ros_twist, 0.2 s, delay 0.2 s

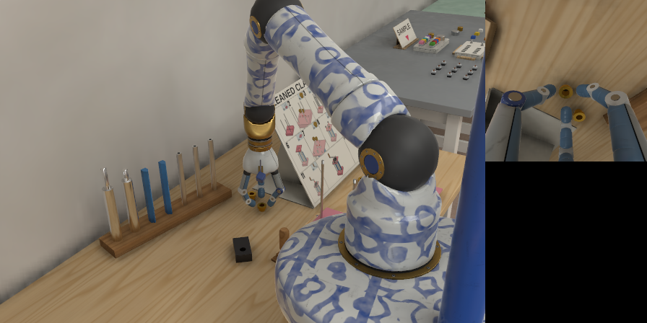R 434 -337 35, 1 1 -100, 99 -11 1, 36, tips 0 -26 146, 22 13 146, -23 13 147. Base. Camera -45 716 785, 39 -78 -48, -90 -42 -5

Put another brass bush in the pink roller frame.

twist: {linear: {x: -0.003, y: -0.002, z: -0.005}, angular: {x: 0.00, y: 0.00, z: 0.00}}
gripper: {position: 0.036}
thumb: {thumb_x: 0.000, thumb_y: 0.000, thumb_z: 0.000}
index: {index_x: 0.000, index_y: 0.000, index_z: 0.000}
middle: {middle_x: 0.000, middle_y: 0.000, middle_z: 0.000}
cmd_vel: {linear: {x: 0.000, y: 0.000}, angular: {z: 0.00}}
